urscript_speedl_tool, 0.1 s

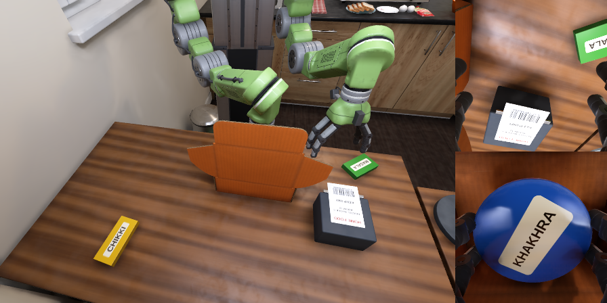R 67 520 391, 0 100 0, 98 0 -20, 98, tips 19 -56 147, 18 58 148, -18 59 147, -18 -57 148. L 284 467 402, 1 99 -15, 100 0 9, 120, tips 19 68 146, 18 -68 147, -18 -68 147, -18 68 147. Base. Camera 597, -3 76 65, 100 4 0

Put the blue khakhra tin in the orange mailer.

speedl(in_tool([0.000, -0.003, 0.146, 0.00, 0.00, 0.00]), a=5) # right
rq_move(86) # right
set_thumb([0.000, 0.000, 0.000]) # right
set_index([0.000, 0.000, 0.000]) # right
set_middle([0.000, 0.000, 0.000]) # right
set_ring([0.000, 0.000, 0.000]) # right
speedl(in_tool([0.000, 0.000, 0.000, 0.00, 0.00, 0.00]), a=5) # left
rq_move(12) # left
set_thumb([0.000, 0.000, 0.000]) # left
set_index([0.000, 0.000, 0.000]) # left
set_middle([0.000, 0.000, 0.000]) # left
set_ring([0.000, 0.000, 0.000]) # left
set_base([0.000, 0.000, 0.00])
